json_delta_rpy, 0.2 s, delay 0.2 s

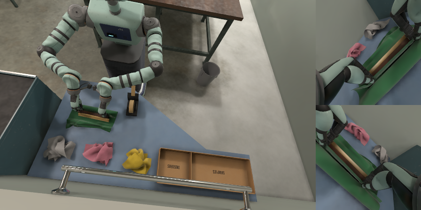R 648 -122 28, 1 5 -100, 100 -5 0, 0, tips 13 35 105, 17 42 105, 3 40 106. L 660 25 28, 0 0 -100, -100 6 0, 0, tips 11 -36 105, 14 -43 105, 4 -39 106. Base. Camera 961 297 875, -44 5 -90, -12 99 11

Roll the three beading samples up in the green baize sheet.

{"right": {"position": {"x": -4.5, "y": -0.2, "z": 11.6}, "rotation": {"roll": 0.0, "pitch": -1.4, "yaw": 0.5}}, "left": {"position": {"x": -5.2, "y": 0.1, "z": 11.6}, "rotation": {"roll": 0.0, "pitch": -1.4, "yaw": 1.0}}}
